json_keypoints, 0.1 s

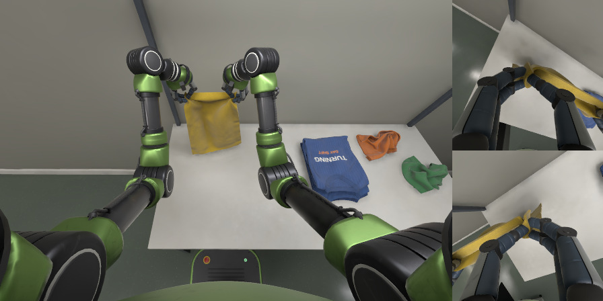R 679 -31 1238, 30 0 -95, -40 -91 -13, 0, tips 0 -8 145, 12 9 145, -12 8 146. L 679 159 1237, 30 0 -95, 40 -91 12, 0, tips 0 7 145, 12 -10 146, -12 -9 146. Base. Head 0 57. Camera 106 1 1739, 54 0 -84, 0 -100 0
{"right": {"points": [642.3, -31.3, 1352.7, 682.8, -22.0, 1239.7, 674.8, -40.1, 1237.1], "thumb": [0.0, -7.7, 144.7], "index": [11.5, 8.6, 145.4], "middle": [-11.5, 7.5, 145.5]}, "left": {"points": [642.5, 158.6, 1351.7, 682.8, 149.7, 1238.6, 674.9, 167.9, 1236.1], "thumb": [0.0, 7.2, 145.0], "index": [11.5, -10.3, 146.1], "middle": [-11.5, -9.0, 145.6]}, "base": [0.0, 0.0, 0.000], "head": [0.001, 1.000]}

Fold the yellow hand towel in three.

{"right": {"points": [648.3, -31.7, 1361.7, 689.4, -22.5, 1248.9, 681.3, -40.6, 1246.2], "thumb": [0.0, 19.3, 128.2], "index": [11.5, -11.2, 135.7], "middle": [-11.5, -12.6, 135.3]}, "left": {"points": [649.1, 158.0, 1361.5, 690.4, 149.2, 1248.7, 682.4, 167.4, 1246.1], "thumb": [0.0, -20.6, 126.9], "index": [11.5, 11.6, 135.5], "middle": [-11.5, 12.8, 134.5]}}
